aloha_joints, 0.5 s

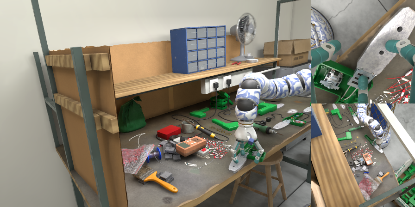R joints -58 8 30 23 63 -38 91, 594 176 30, 0 6 -100, 87 -49 -3, 77, tips 0 -46 147, 40 23 147, -40 23 145. Torso joints 568. Camera 796 1071 555, 19 -94 -27, -98 -17 -9
[-1.014, 0.144, 0.520, 0.407, 1.093, -0.659, 1.591, 0.54, 0.000, -0.046, 0.147, 0.040, 0.023, 0.147, -0.040, 0.023, 0.145, 0.568]

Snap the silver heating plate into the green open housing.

[-0.993, 0.149, 0.517, 0.409, 1.105, -0.661, 1.582, 0.58, 0.000, -0.050, 0.147, 0.042, 0.025, 0.147, -0.043, 0.026, 0.149, 0.567]
